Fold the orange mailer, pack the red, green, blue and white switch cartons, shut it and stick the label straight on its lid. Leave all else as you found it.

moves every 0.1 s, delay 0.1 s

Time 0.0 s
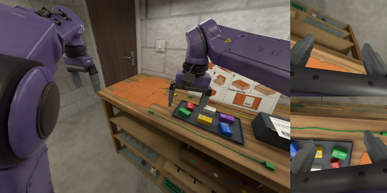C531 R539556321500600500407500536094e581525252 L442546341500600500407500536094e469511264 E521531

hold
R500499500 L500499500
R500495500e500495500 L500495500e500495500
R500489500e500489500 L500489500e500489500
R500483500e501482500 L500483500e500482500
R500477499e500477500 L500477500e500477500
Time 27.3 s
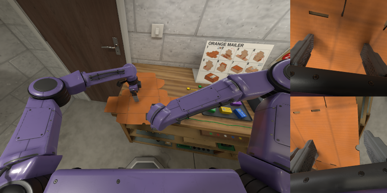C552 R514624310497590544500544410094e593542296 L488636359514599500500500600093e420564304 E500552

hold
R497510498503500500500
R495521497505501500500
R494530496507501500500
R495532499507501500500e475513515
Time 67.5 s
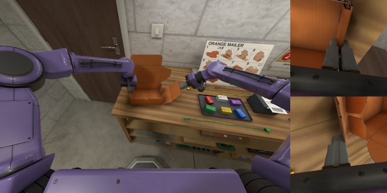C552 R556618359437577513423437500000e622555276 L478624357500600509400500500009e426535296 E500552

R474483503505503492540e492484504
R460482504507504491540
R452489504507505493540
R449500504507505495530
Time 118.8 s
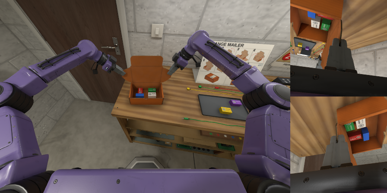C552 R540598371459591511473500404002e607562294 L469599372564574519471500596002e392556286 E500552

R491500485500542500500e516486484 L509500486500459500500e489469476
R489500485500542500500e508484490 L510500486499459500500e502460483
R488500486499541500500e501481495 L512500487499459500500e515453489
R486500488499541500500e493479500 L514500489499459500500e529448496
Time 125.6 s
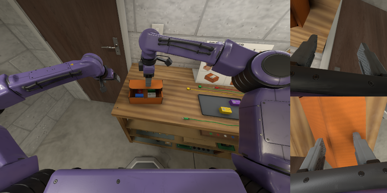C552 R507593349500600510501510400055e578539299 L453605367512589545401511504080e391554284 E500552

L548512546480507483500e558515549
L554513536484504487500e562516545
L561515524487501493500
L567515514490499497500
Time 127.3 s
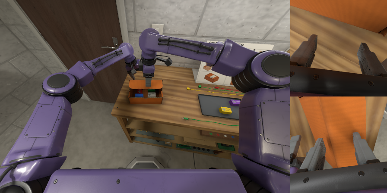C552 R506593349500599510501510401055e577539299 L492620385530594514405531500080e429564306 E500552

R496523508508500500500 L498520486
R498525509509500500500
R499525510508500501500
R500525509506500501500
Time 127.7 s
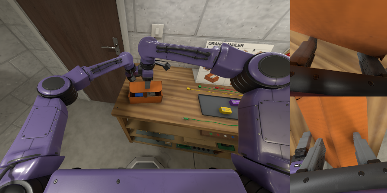C552 R505599351500598518501518402056e578541300 L491625381530594515405531499080e426564305 E500552

R500525505505500500500e505511504
R500525500506500500500e506510503
R500525496508500500500e507508502
R500525494509500500500
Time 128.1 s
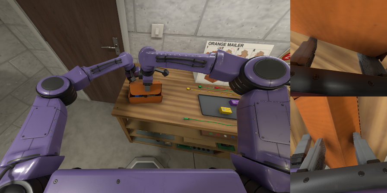C552 R505607352500597523501523403056e580544301 L491626381531594515405531499080e426564305 E500552

R500524494510500500500
R500520493508501500500
R501509487495501500500
R501498480480501500514e497503502
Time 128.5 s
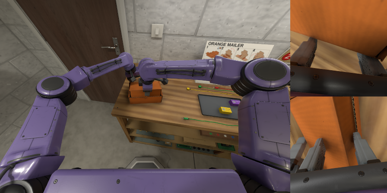C552 R505614350500595533501533405056e581545301 L491626381531594515405531499080e425564305 E500552

R500500478472500500500
R499508480472500501500
R499517486480499501500
R499521492
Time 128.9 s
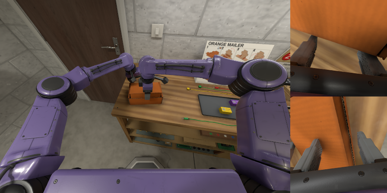C552 R506615344500600506501506400071e579548303 L492626380531594514405531499080e426564305 E500552

R500516496495500500500
hold
hold
hold
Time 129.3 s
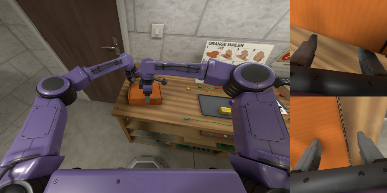C552 R505620342500600500501500400071e578549303 L492626380531594514405531499080e426564305 E500552

hold
hold
hold
R500482499 L497485503500498500500
R505466499500500500500e505486494 L493470506500497500500
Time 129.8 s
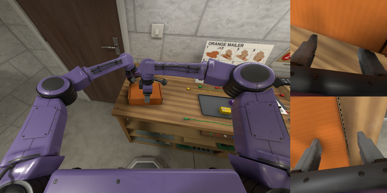C552 R506619342500600500501500400070e578549303 L492626380530594514405531499080e426564305 E500552

R528465496505500499500e529482485 L491455504500499501500
R555478491511501499464e556487476 L489450497501505501460
R577491488515502499500e575493465 L479457483503521504460
R587496486517502499500e583501455 L466468471505536506465
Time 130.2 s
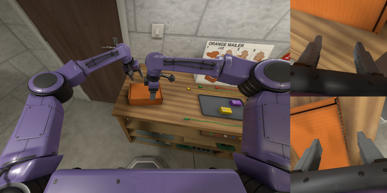C552 R519610340501600509500509400041e593544296 L488611380530594514405530504040e423558303 E500552

R589498485517502498500e582509446 L454478462507547508500
R588498486517502498500e577519439 L447481459507551508500
R587498498516502498500e568528438 L445482457507553509500
R587498511516502498500e556534440 L445482457507554509500
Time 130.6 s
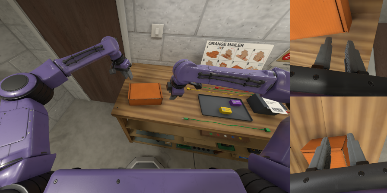C552 R548609337502596529498529404034e619549278 L472604368527596507419519555028e407556297 E500552

R589499521516503498500 L446483457508554509500
R589499523516503498500 L446483458507554509500e460504471
R590498517515503498500 L445483458507554510500e463506470
R591497508514502498500 L448484460507552509500
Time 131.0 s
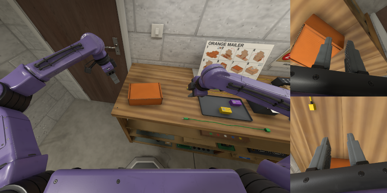C552 R576609344503589545496545411034e633561259 L455598354520598502463506593028e393557287 E500552

R593497500514502498500 L462488471505538507500
R592498493514502498500
R590498484514502498500 L492498494
R587499475514502498500
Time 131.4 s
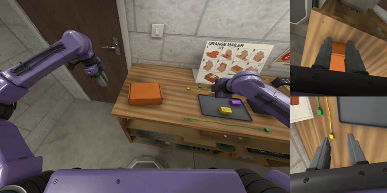C552 R606607343505581558495558419034e637576236 L445595347514599501495499600028e387558281 E500552

R584497466514503498500
R580497459515503498500
R575496452516503498500
R571497446517503498500
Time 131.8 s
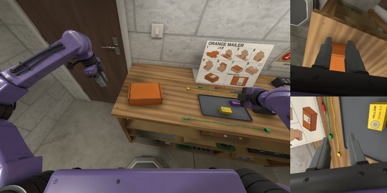C552 R632606331508570571494571430034e630592212 L445595347514599501496500600028e387558281 E500552

R570497445517503498500
R572497447518503498500
R575497451518502498500e463537479
R578497455519502498500e472534494
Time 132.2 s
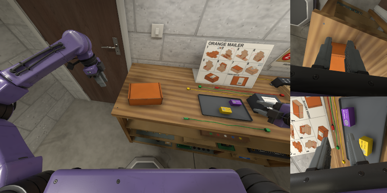C552 R656605314511555583494584445034e617606198 L445595347514599501496500600028e387558281 E500552

R581498461518502498500e485528508
R579501467517503498500e496522518
R563514480513502498500
R542526492
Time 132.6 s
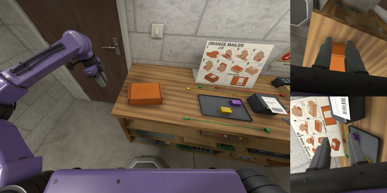C552 R681605302513538592494593463034e613614202 L445595347514599501496500600028e387558281 E500552

R522525501504501499500e500506509
hold
hold
hold
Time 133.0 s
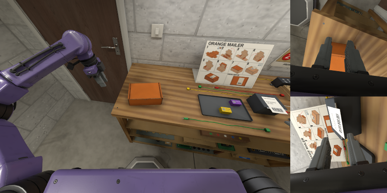C552 R686612303514534593495594466034e613616204 L445595347514599501496500600028e387558281 E500552

hold
hold
R506507510
R511513519e513492508
R512515528e516490512
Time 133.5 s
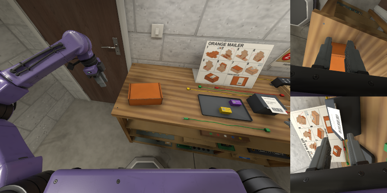C552 R687613304514534593495594466034e615615206 L445595347514599501496500600028e387558281 E500552

R510513530e515491514
R507508530
R505504527
R503501519
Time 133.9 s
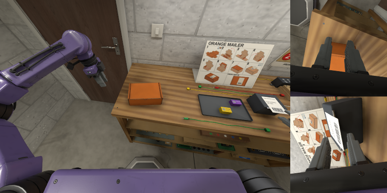C552 R690617314514534593495594466034e620612210 L445595347514599501496500600028e387558281 E500552

hold
hold
hold
hold
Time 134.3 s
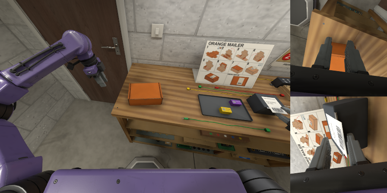C552 R691617317514535593495594466034e621612212 L445595347514599501496500600028e387558281 E500552

R500500501500500500466
hold
R500500500
hold
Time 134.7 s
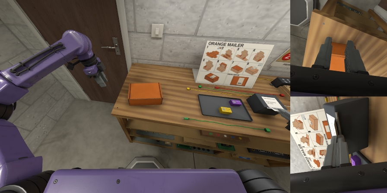C552 R691617318514534593495594466000e621612212 L445595347514599501496500600028e387558281 E500552

hold
hold
R499491499
R499481497
R498468490
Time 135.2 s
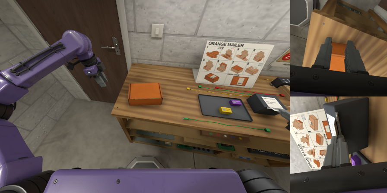C552 R691615317515534593495594466000e621611211 L445595346514599500496500600028e387558281 E500552

R496461483e501491489
R491458480
R484460481
R464469492500499500500
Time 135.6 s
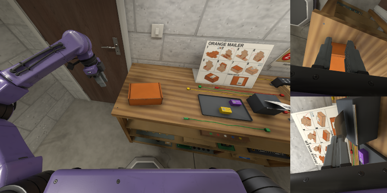C552 R689602312515535593495594466000e621608207 L445595347514599501496500600028e387558281 E500552

R443477504500498500500e486501477
R426483516500497500500e485502478
R420486522500497500500e487501482
R419488528500496500500e493497488
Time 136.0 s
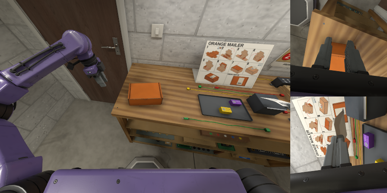C552 R669595314513535593495594465000e617608200 L445595347514599501496500600028e387558281 E500552

R422490534500496500500e501494496
R431491546500496500500e515489511
R441492557501496500500e526485527
R445494563501496501500e532481538
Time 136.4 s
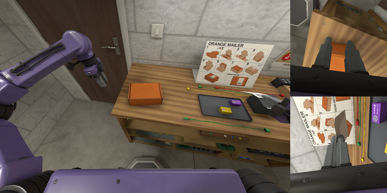C552 R646592328510535593497594465000e620605202 L445595347514599501496500600028e387558281 E500552

R444495564e533477545
R441496562500497500500e532474549
R439497559500497500500e529470554
R435498553
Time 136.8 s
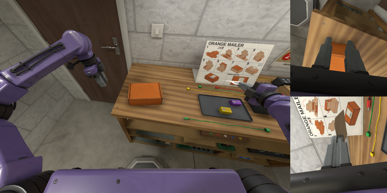C552 R627591348506535594497594465000e631596217 L445595347514599501496500600028e387558281 E500552

R431499547500498500500
R426499541
R424500536501498499500
R423500534501498499500
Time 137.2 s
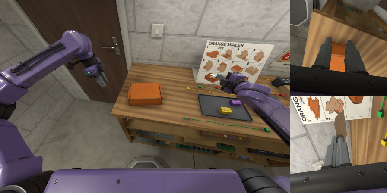C552 R603591363504535594498594465000e637580236 L445595347514599501496500600028e387558281 E500552

R422500531
R419501523500498500500
R416502513
R414503504500498500500
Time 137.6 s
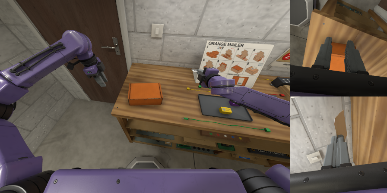C552 R578591371503535594499594465000e631555259 L445595346514599501496500600028e387558281 E500552

R414503499500498500500e458463560
R414504496500497500500
R414504493
R416505485500497501500
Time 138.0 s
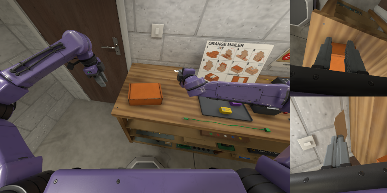C552 R550592370501535594500594465000e616544278 L445595347514599501496500600028e387558281 E500552

R418506477
R421507469500497500500e444489538
R424508464500497500500e442492534
R429510456500496500500e443495528
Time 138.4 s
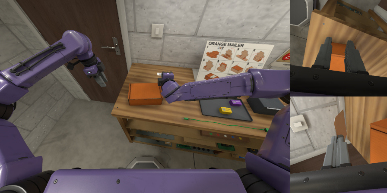C552 R524595362499535594501594465000e598539291 L445595347514599501495500600028e387558281 E500552

R437511452e445497523
R457509462500497500500e460497514
R477505478e477499507
R492502492
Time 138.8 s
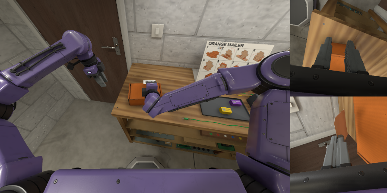C552 R508597349496535594502594465000e584538297 L445595347514599501496500600028e388558281 E500552

hold
hold
hold
R500507500 L517503509500500502500
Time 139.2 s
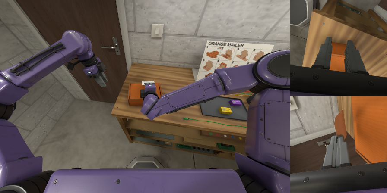C552 R507598349495535594502594465000e583538297 L445595346514599501496500600028e387558281 E500552

R500514500 L535507518500500504500
R501522499 L550510526500500506500
R502527499 L556512529500500506500e549496538
R501528496 L557511529500500506500e554498536
